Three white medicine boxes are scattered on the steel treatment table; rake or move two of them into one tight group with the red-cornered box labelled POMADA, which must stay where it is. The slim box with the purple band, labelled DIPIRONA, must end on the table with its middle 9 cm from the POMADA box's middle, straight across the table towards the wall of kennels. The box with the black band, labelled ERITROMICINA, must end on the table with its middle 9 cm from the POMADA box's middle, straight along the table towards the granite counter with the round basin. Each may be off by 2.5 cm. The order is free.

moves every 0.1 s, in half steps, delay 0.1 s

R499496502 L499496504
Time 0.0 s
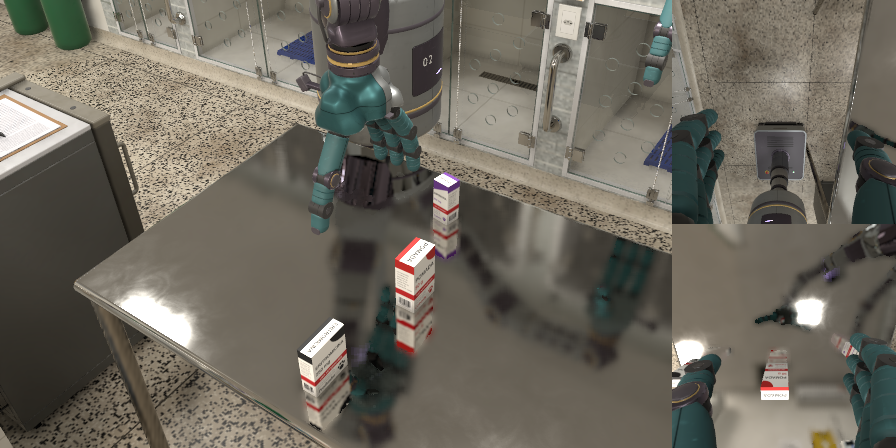C539 R498687509500600500561500579202t500381732i537616735m500616735r463616735e472521586 L658665580500600500439500420202t500620732i537383734m500383734r463383734e610534671

R501496504t500506500i500494500m500494500r500494500
R504496507t500511500i500489500m500489500r500489500
R510498512500502500500t500511500i500489500m500489500r500489500
R515500514t500509499i500489499m500489499r500489499
R518500518500502500500t500507499i500489499m500489499r500489499
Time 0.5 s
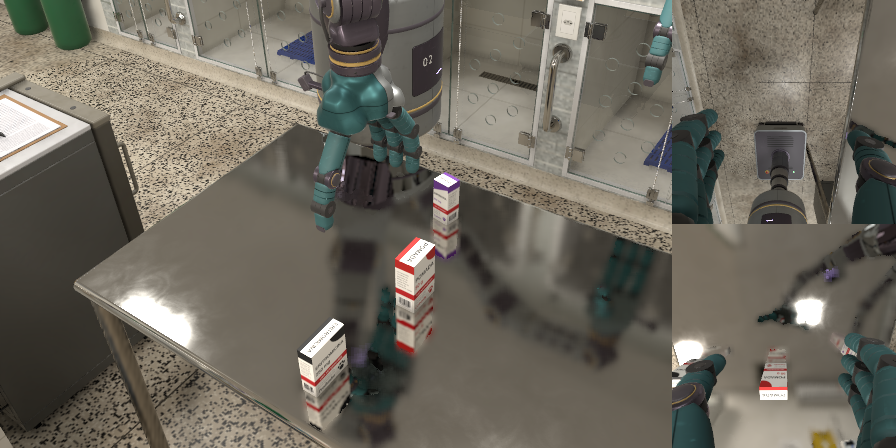C539 R500687510500600500562500579187t500391732i537606735m500606735r463606735e472521586 L658665580500600501439500420202t500620732i537383734m500383734r463383734e610534671

R522500518499504498500t500506500i500489500m500489500r500489500
R527500521499504498500t500507500i500488500m500488500r500488500
R531502526502504499500t500508500i500487500m500487500r500487500
R534504531502504499500t500508500i500488500m500488500r500488500
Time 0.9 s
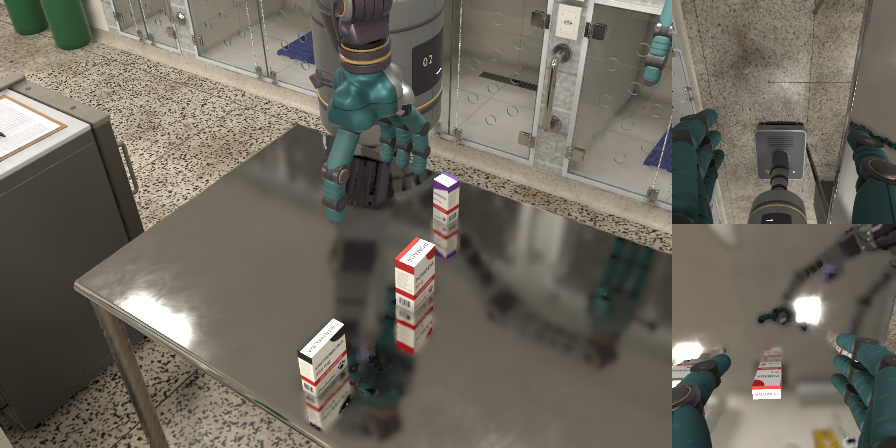C539 R504688513500600500564500577166t500398732i537593735m500593735r463593735e474520586 L658665580500600501439500420202t500620732i537383734m500383734r463383734e610534671

R538504530501504498500t500509500i500488500m500488500r500488500
R539504532501506498500t500509499i500488500m500488500r500488500
R539504532t500510499i500488500m500488500r500488500
R539504532502504499500t500510500i500488500m500488500r500488500
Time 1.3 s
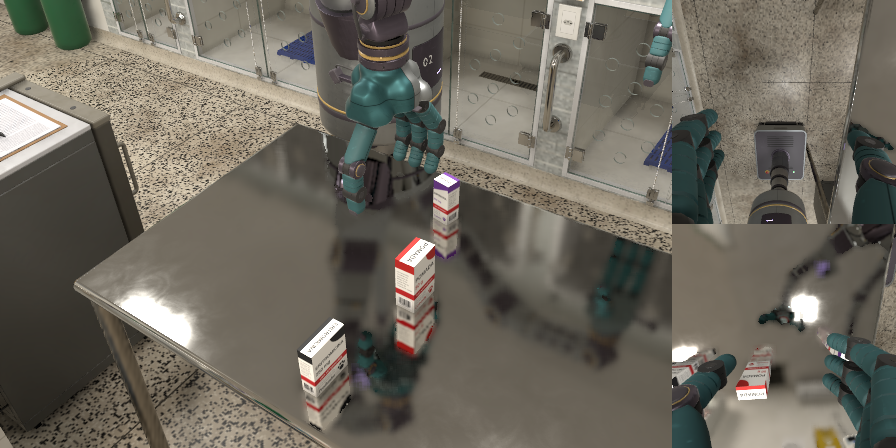C539 R513690519501600501567499574141t500408732i537578734m500578734r463578734e476520586 L658665580500600501439500420202t500620732i537383734m500383734r463383734e610534671

R539504532503506497500t500511500i500488500m500488500r500488500
R538504530501506498500t500511500i500488500m500488500r500488500
R536504531501504498500t500512500i500488500m500488500r500488500
R537504535501504498500t500512500i500488500m500488500r500488500
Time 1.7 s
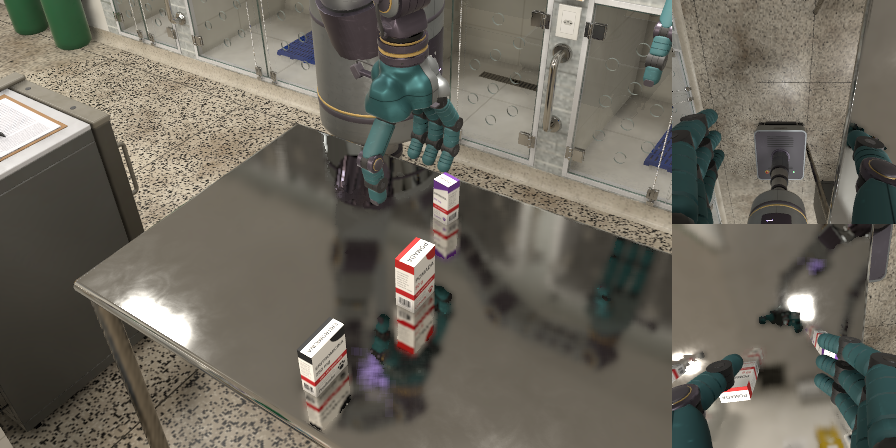C539 R522692525502600502570498571115t500420732i537563734m500563734r463563734e479520586 L658665580500600501439500420202t500620732i537383734m500383734r463383734e610534671

R539502532501506498500t500511500i500495500m500495500r500495500
R538502530501506498500t500512500i500495500m500495500r500495500
R536504531501504498500t500512500
R533504528501504498500t500512500
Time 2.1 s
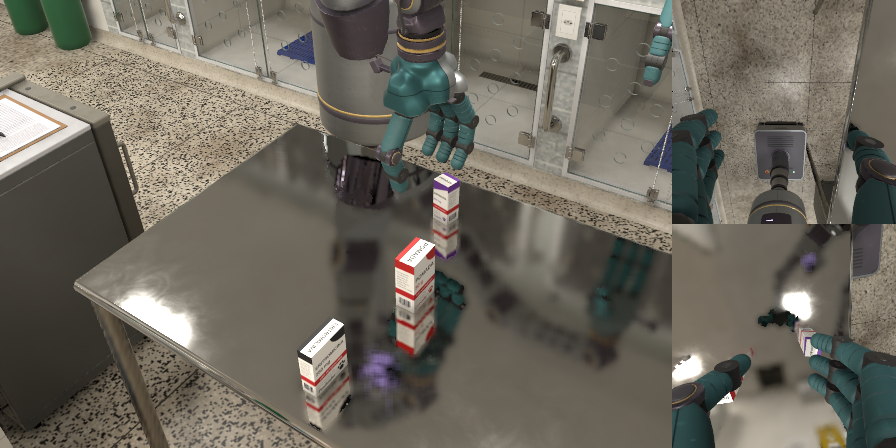C539 R530693532503600502573497568093t500433732i537554734m500554734r463554734e482520586 L658665580500600501439500420202t500620732i537383734m500383734r463383734e610534671

R529504527501504498500t500503500i500498500m500498500r500498500
R526502524501504498500t500511498i500493499m500493499r500493499
R523500520t500504500i500499500m500499500r500499500
R520500517502502499500t500509499i500497500m500497500r500497500
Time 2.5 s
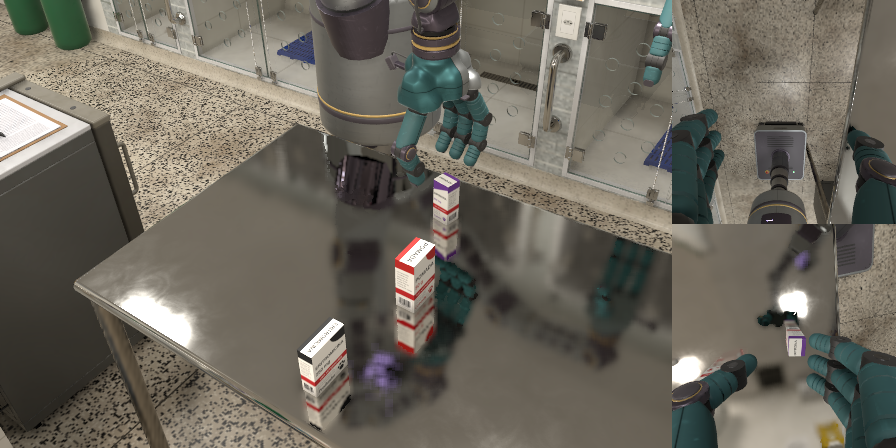C539 R537695537504600502575496566080t500442732i537550734m500550734r463550734e485520585 L658665580500600501439500420202t500620732i537383734m500383734r463383734e610534671

R517500516502502499500t500500501i500503501m500503501r500503501
R512498511
R507496508
R504496507
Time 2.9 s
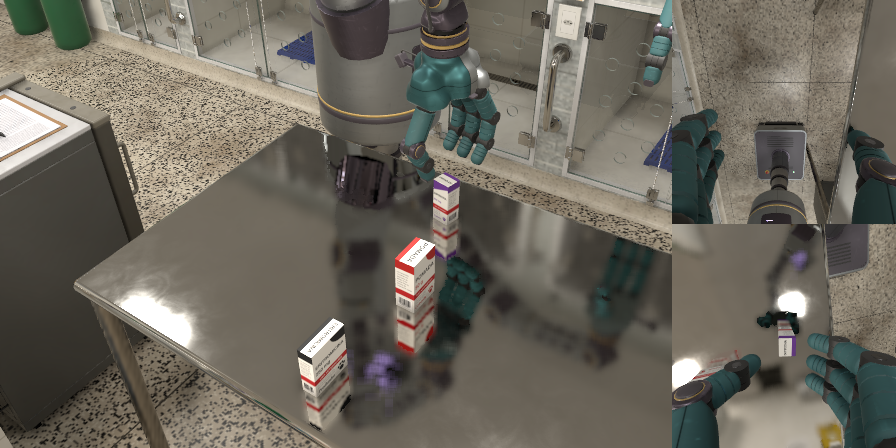C539 R541696540504600503576495565074t500447732i537550735m500550735r463550735e487520585 L658665580500600501439500420202t500620732i537383734m500383734r463383734e610534671

hold
hold
hold
hold
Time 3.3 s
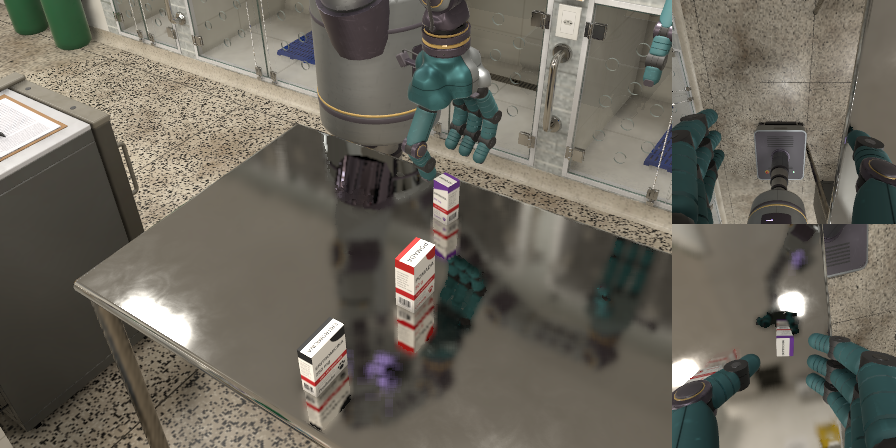C539 R542696540504600503576495565076t500446732i537551735m500551735r463550735e487520585 L658665580500600501439500420202t500620732i537383734m500383734r463383734e610534671

hold
R499494504
R500492506
hold
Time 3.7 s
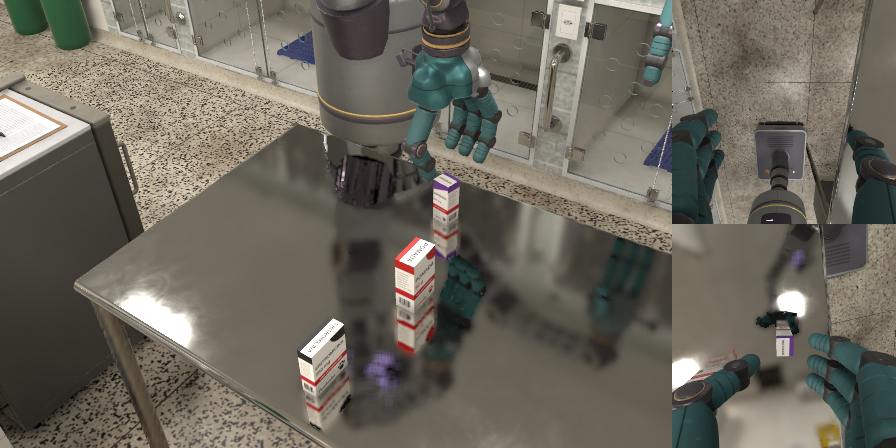C539 R542695540504600503576495565076t500446732i537551735m500551735r463550735e487520585 L658665580500600501439500420202t500620732i537383734m500383734r463383734e610534671

R499496504
hold
R499498502
R499510504500502500500
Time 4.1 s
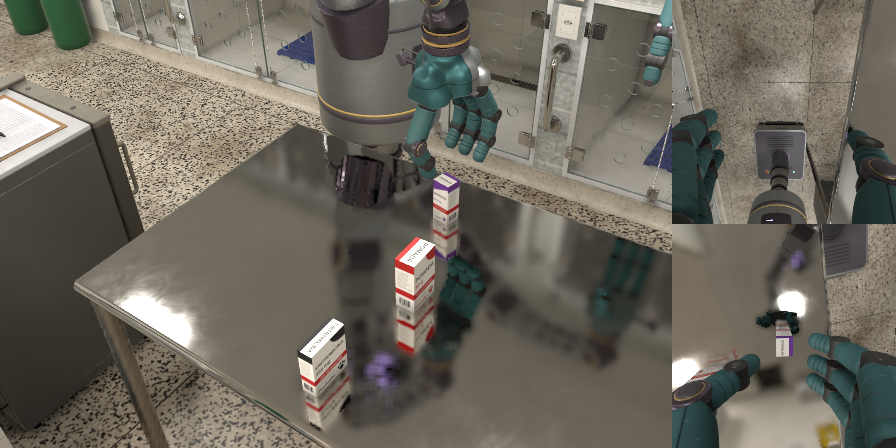C539 R541695540504600503576495565076t500446732i537551735m500551735r463551735e487520585 L658665580500600501439500420202t500620732i537383734m500383734r463383734e610534671

R499526504t500502500i500497500m500497500r500497500
R502546506t500505500i500494500m500494500r500494500
R502558508499500498500t500507500i500492500m500492500r500492500
R502558506t500512500i500489500m500489500r500489500
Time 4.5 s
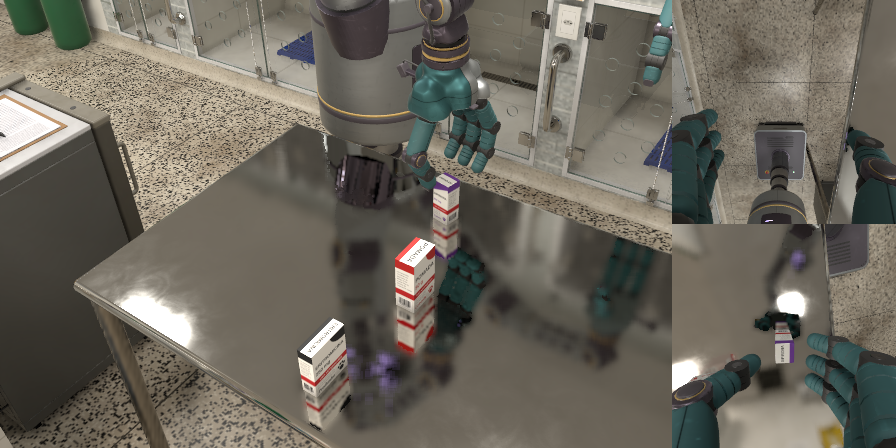C539 R542704541504600504577494564070t500449732i537547735m500547735r463547735e490523581 L658665580500600500439500420202t500620732i537383734m500383734r463383734e610534671

R499548504i500494500m500494500r500494500
R499532504t500505500i500495500m500495500r500495500 L499496504
R499520504
Rt500503499i500496499m500496499r500496499
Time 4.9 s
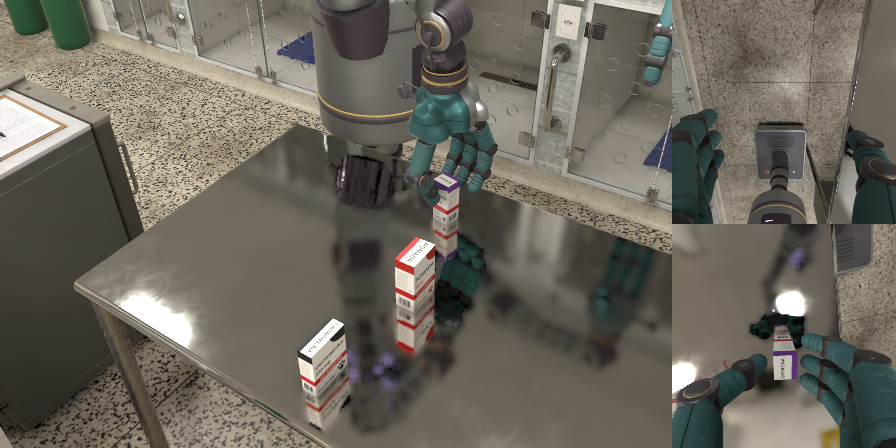C539 R542714541505600504577494564052t500458732i537539735m500539735r463538735e495530574 L658665580500600500439500420202t500620732i537383734m500383734r463383734e610534671

R499500504t500502500i500499500m500499500r500499500
hold
Rt500501500i500498500m500498500r500498500
Rt500507500i500492500m500492500r500492500
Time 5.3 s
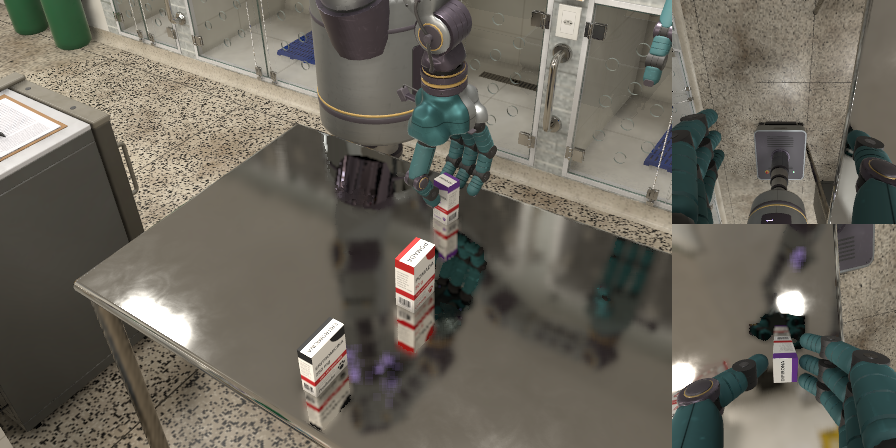C539 R542715541505600504577494564049t500460732i537537735m500537735r463537735e495530573 L658665580500600500439500420202t500620732i537383734m500383734r463383734e610534671

Rt500512500i500488500m500488500r500488500
Rt500512500i500488500m500488500r500488500
Rt500505500i500495500m500495500r500495500
Rt500500499i500500499m500498499r500500499
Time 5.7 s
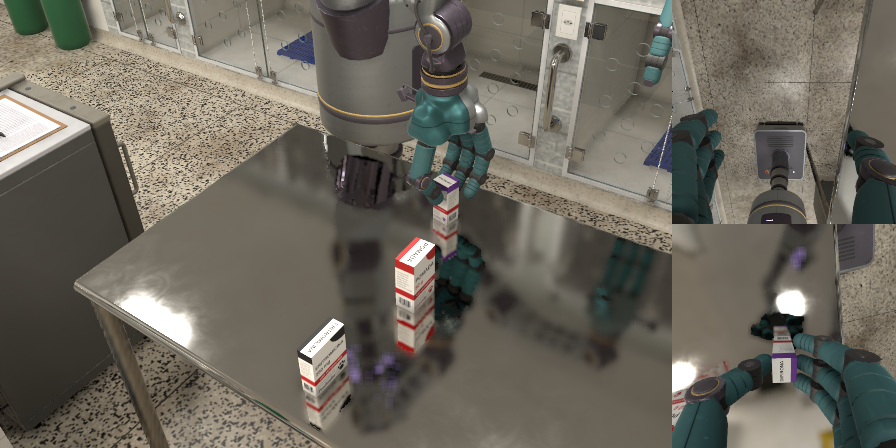C539 R542715541505600504577494564031t500469732i537525735m500529736r463525735e495530574 L658665580500600501439500420202t500620732i537383734m500383734r463383734e610534671

Rt500503498i500500499m500496498r500500499
Rt500507498i500498499m500495498r500498499
R501494502t500509497i500497499m500495498r500497499
R501488502m500494498
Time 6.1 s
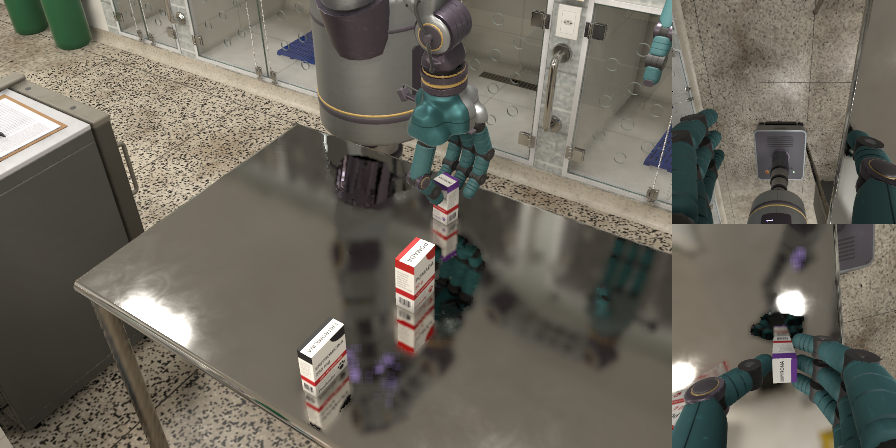C539 R542715541505600504577494564030t500470731i537524734m500529735r463524734e495530574 L658665580500600501439500420202t500620732i537383734m500383734r463383734e610534671

R499478502t500507498i500498500m500492498r500498500
R499466502
R499454502t500505499i500499500r500499500
R499456504t500505499i500499500m500490498r500499500
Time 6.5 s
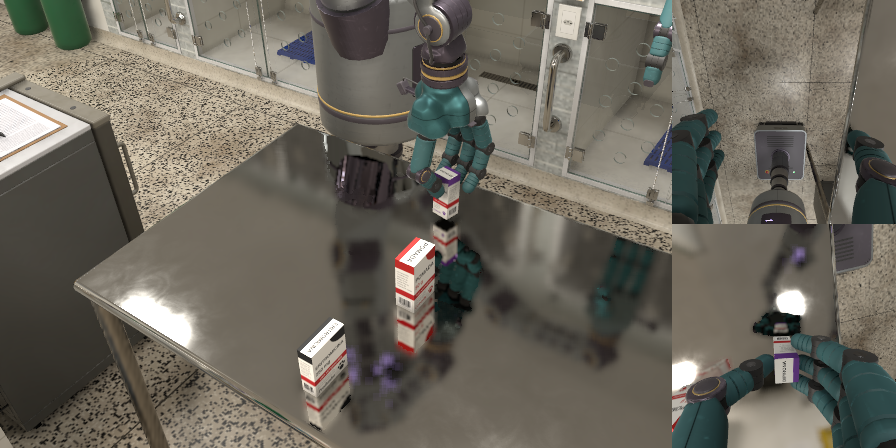C539 R542710541505600503577494564030t500471731i537523734m500530735r463523734e493528576 L658665580500600501439500420202t500620732i537383734m500383734r463383734e610534671

R501466504
R501482502
Rt500507498i500499500m500490497r500499500
hold
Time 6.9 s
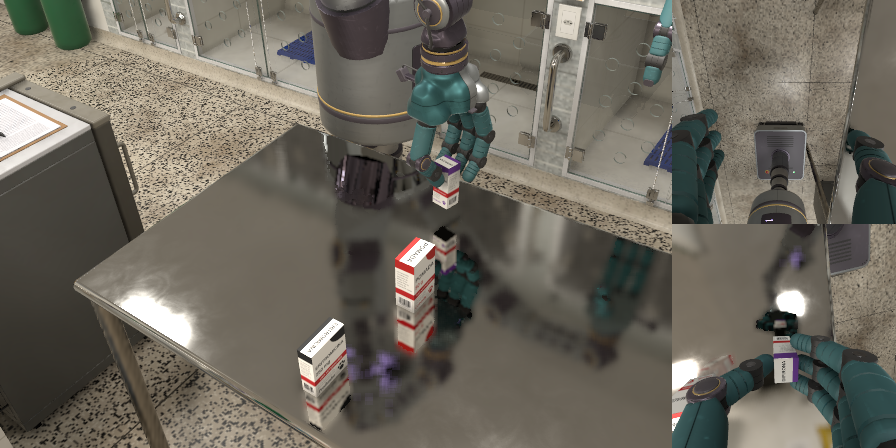C539 R542704541505600503577494564030t500471731i537522733m500529736r463522733e490524580 L658665580500600501439500420202t500620732i537383734m500383734r463383734e610534671

hold
R499490496500506500500
R496486487500512500500
R493488471500518500500
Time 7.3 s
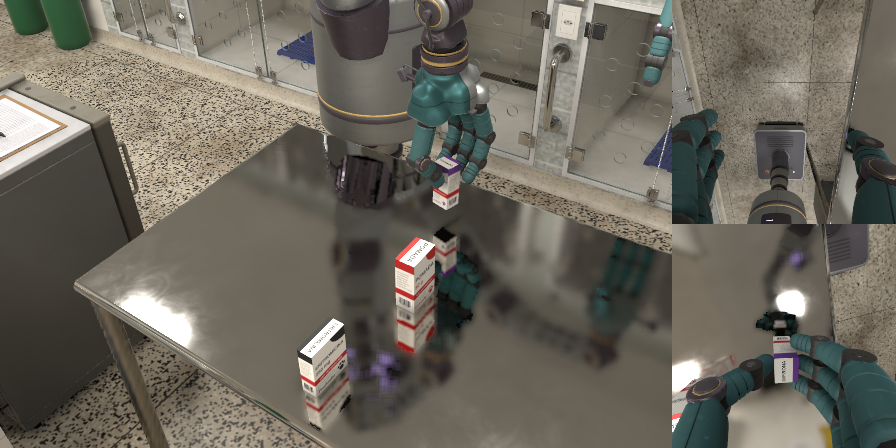C539 R542704540505600503579494562030t500471731i537521733m500529736r463521733e490524580 L658665580500600501439500420202t500620732i537383734m500383734r463383734e610534671

R491492457500526500500
R490492447500534500500
R489494441500536500500
R487494441500538500500
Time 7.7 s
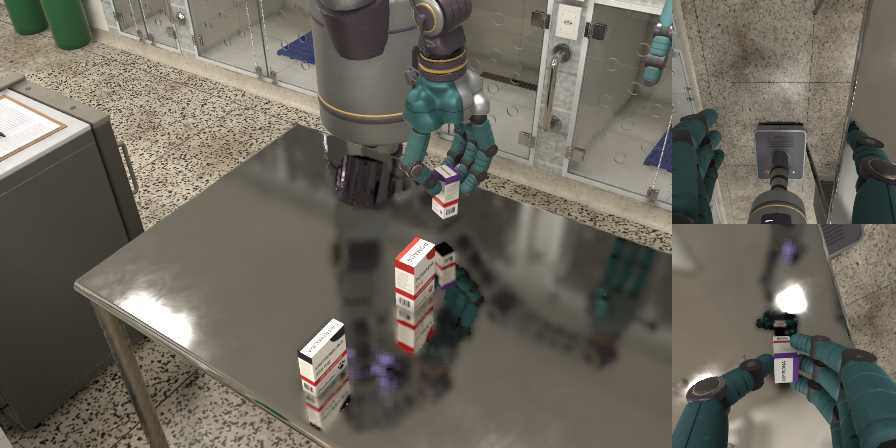C539 R540702530505600503590494543030t500471731i537521733m500529736r463521733e490525578 L658665580500600500439500420202t500620732i537383734m500383734r463383734e610534671

R487496441498538501500
R489498441498536501500
R489500441498536501500
R490504445496536501500
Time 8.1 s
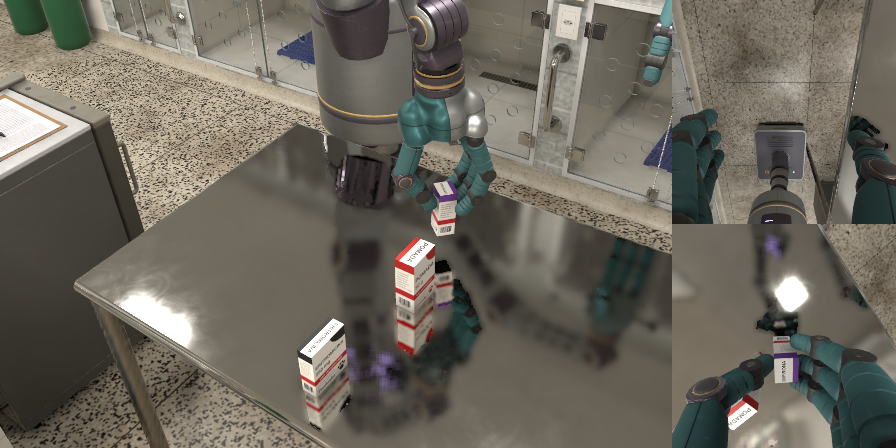C539 R537703514506600502599494512030t500471731i537521733m500529736r463521733e491530573 L658665580500600500439500420202t500620732i537383734m500383734r463383734e610534671

R489510449496532501500
R491518457498528501500
R491524463498524501500
R495532476496514499500
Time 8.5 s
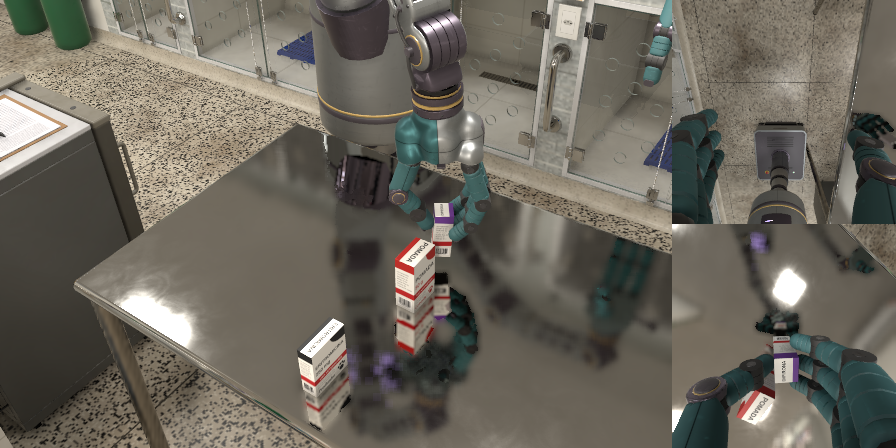C539 R535707504505600501599495491030t500471731i537521733m500529736r463521733e494534569 L658665580500600500439500420202t500620732i537383734m500383734r463383734e610534671

R497534490496506499500
R498528501
R499518502t500505499i500499500m500492497r500499500
R499508504t500502500m500497499
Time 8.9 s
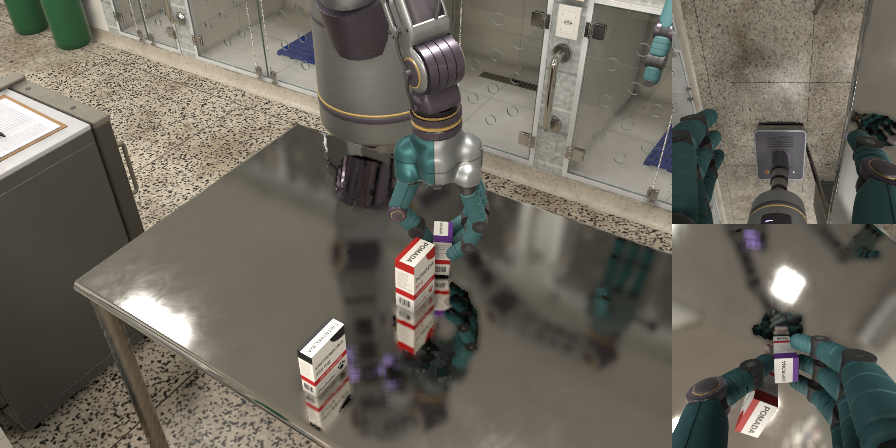C539 R534715502505600500599495486030t500471731i537521733m500529736r463521733e496540564 L658665580500600500439500420202t500620732i537383734m500383734r463383734e610534671

Rt500499500i500501500m500501500r500501500
Rt500499500i500502500m500502500r500502500
R499498502t500498499i500503500m500502500r500503500
Rt500497500i500504500m500502500r500504500
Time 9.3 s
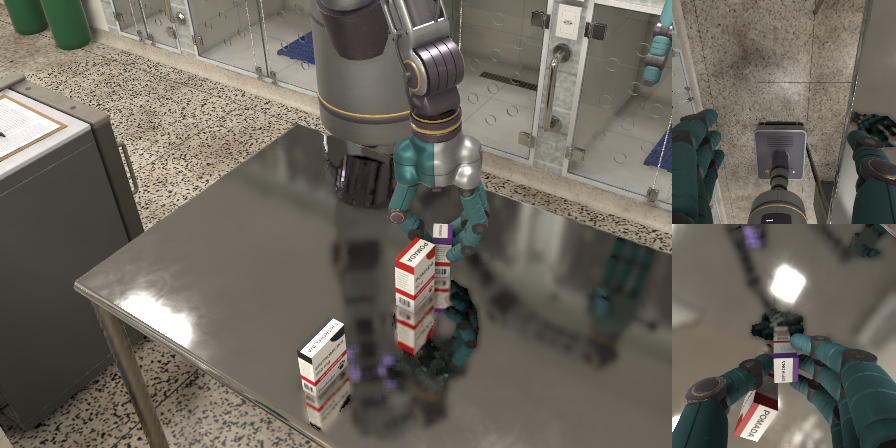C539 R534715502506600500599494486033t500469732i537522733m500531736r463522733e496540564 L658665580500600500439500420202t500620732i537383734m500383734r463383734e610534671

R499496502500502500500t500494500i500508501m500505500r500508501
Rt500489500i500514501m500509499r500514501
Rt500486500i500517501m500511499r500517501
Rt500490500
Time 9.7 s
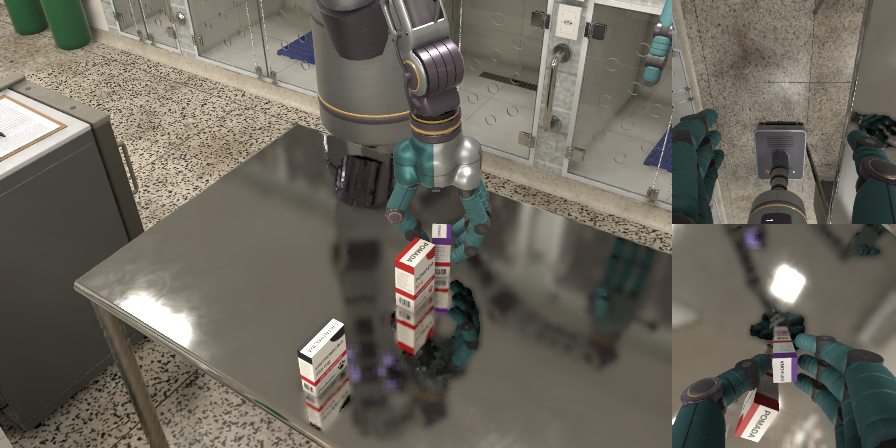C539 R534715502506600500599495485047t500462732i537532734m500537735r463532734e496540564 L658665580500600501439500420202t500620732i537383734m500383734r463383734e610534671

Ri500508500r500508500
hold
hold
hold
R501486504
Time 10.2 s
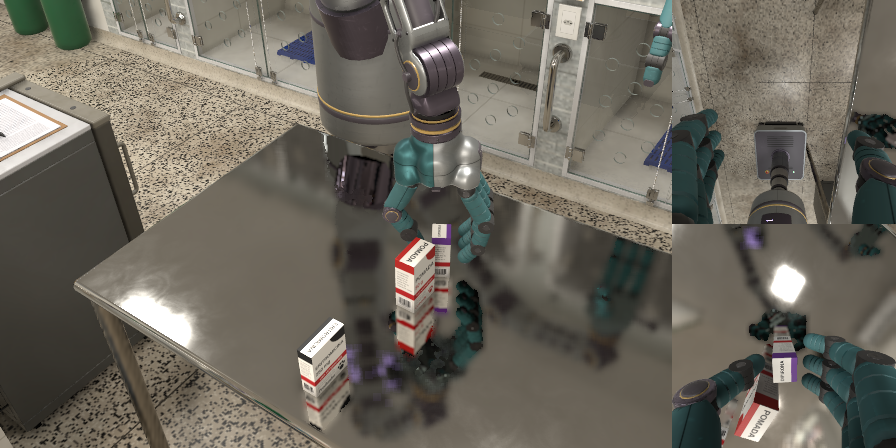C539 R534715502505600500599495485061t500454732i537543735m500543735r463543735e496540564 L658665580500600501439500420202t500620732i537383734m500383734r463383734e610534671

R501470504
R498444501
R493422498t500499500i500501500m500501500r500501500
R477416480500506500500t500494500i500506500m500505500r500506500
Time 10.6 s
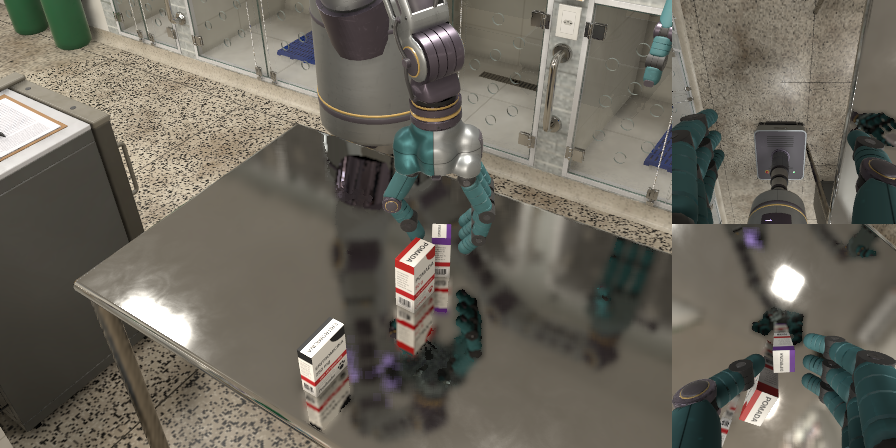C539 R534707501506600499599494485061t500454732i537543735m500543735r463543735e495536567 L658665580500600501439500420202t500620732i537383734m500383734r463383734e610534671

R455428455500512500500
R439450435502516499500
R429472423502518501500
R428488419502520501500
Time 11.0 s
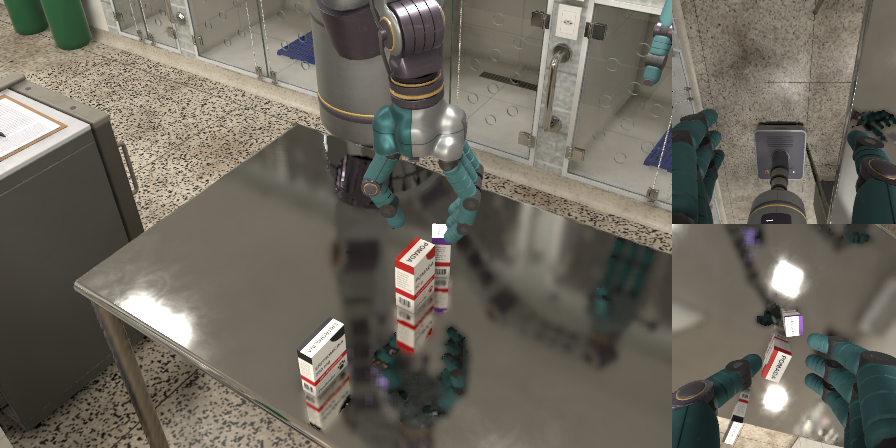C539 R524693490506600498597494476071t500449732i537549735m500548735r463549735e489532572 L658665580500600500439500420202t500620732i537383734m500383734r463383734e610534671

R428494419500520500500
R426496420498520501500
R424496420496520501500
R426498420496518501500
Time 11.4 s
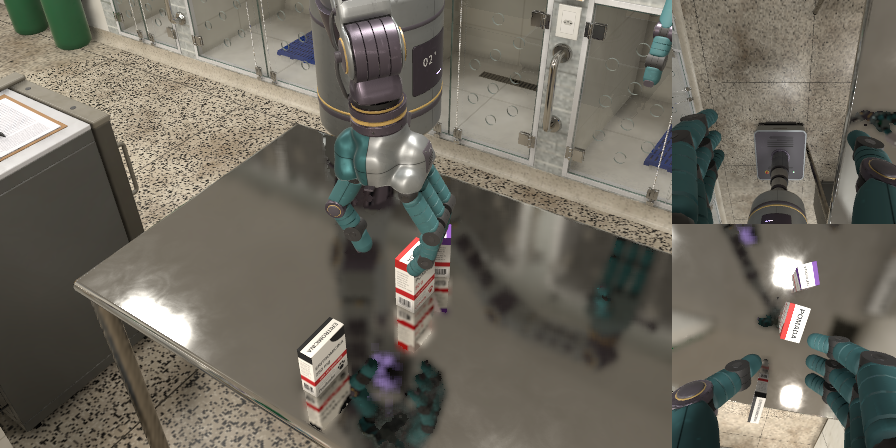C539 R508693472505600500592495462071t500449732i537549735m500548735r463549735e486540564 L658665580500600500439500420202t500620732i537383734m500383734r463383734e610534671

R426502420496518499500
R428508419496520499500
R427510422496520501500
R435508430496518501500
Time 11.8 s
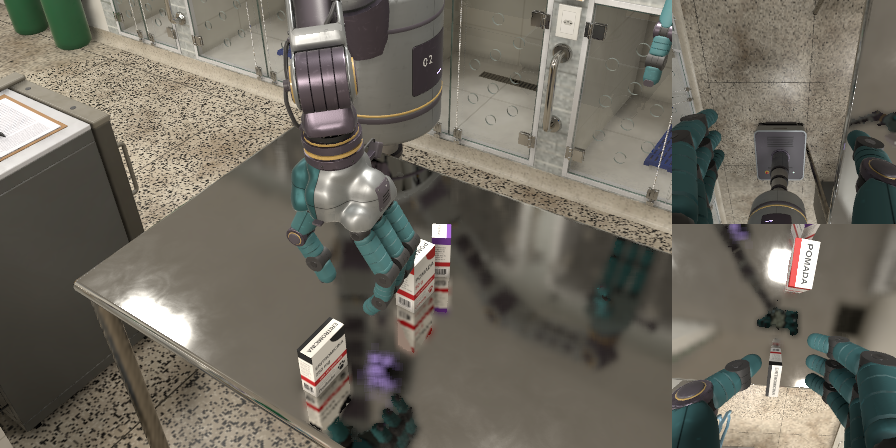C539 R490695452505600499585495447071t500449732i537549735m500548735r463549735e481556553 L657665580500600500439500420202t500620732i537383734m500383734r463383734e610534671

R444504439494514502500
R460500456494510502500
R473498473494508502500
R486496488
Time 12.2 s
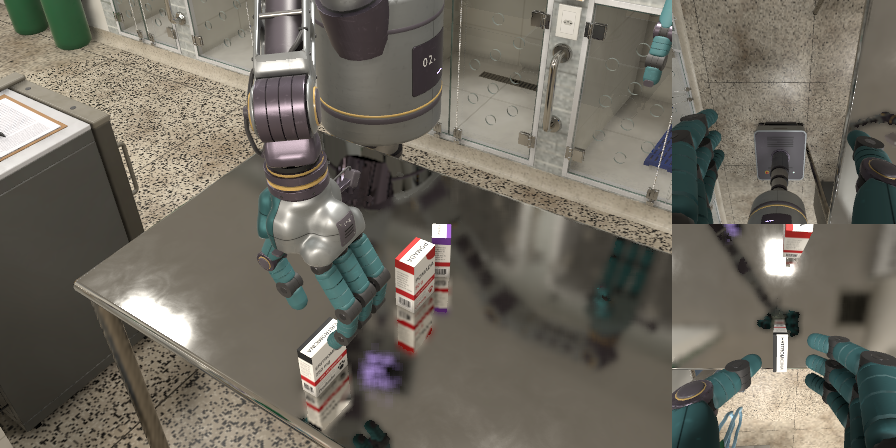C539 R480696441505600498580495440071t500449732i537549735m500548735r463549735e479567548 L657665580500600500439500420202t500620732i537383734m500383734r463383734e610533672

R495496497
hold
hold
R499510504
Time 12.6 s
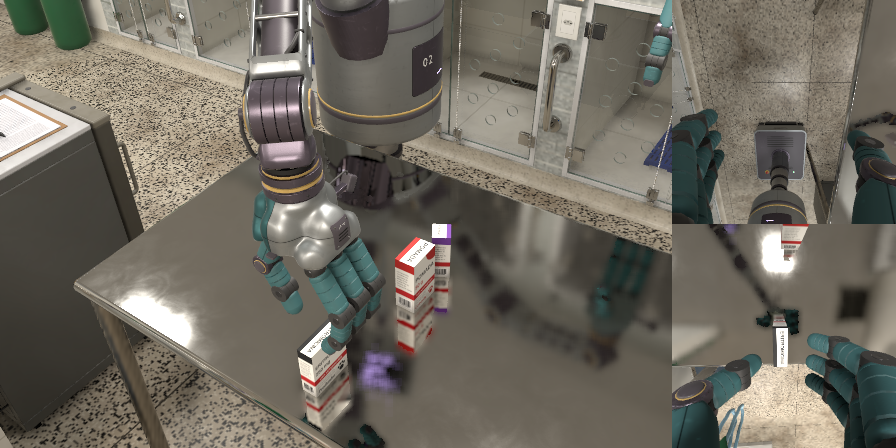C539 R479696440505600497580494440071t500449732i537549735m500548735r463549735e479567548 L658665580500600500439500420202t500620732i537383734m500383734r463383734e610534671

R498526507t500503500i500497500m500496500r500497500
R498548507500502500500t500505500i500495500m500494500r500495500
R497558505t500507500i500492500m500492500r500492500
R498556507t500511500i500489500r500489500
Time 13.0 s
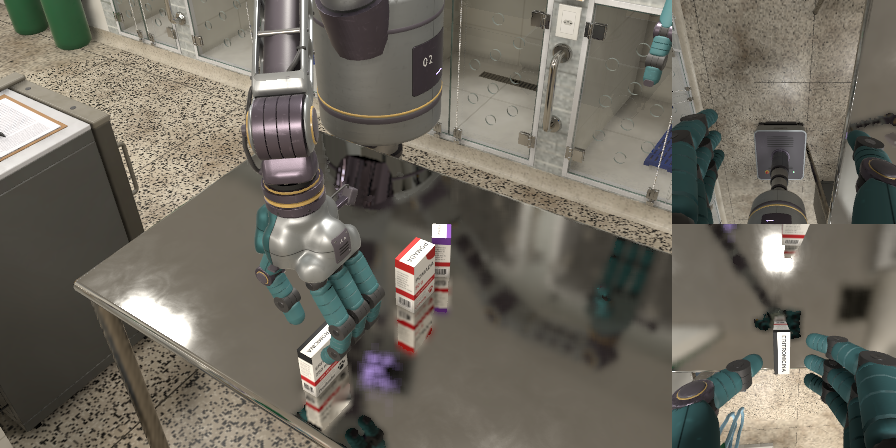C539 R479704441504600497579495439065t500451732i537546735m500544735r463546735e479570547 L658665580500600500439500420202t500620732i537383734m500383734r463383734e610534671

R499544504t500510500i500495500m500494500r500495500
R499528504t500505500i500495500m500494500r500495500
R499518504t500501500i500499500m500499500r500499500
Rt500502499i500497499m500498499r500497499
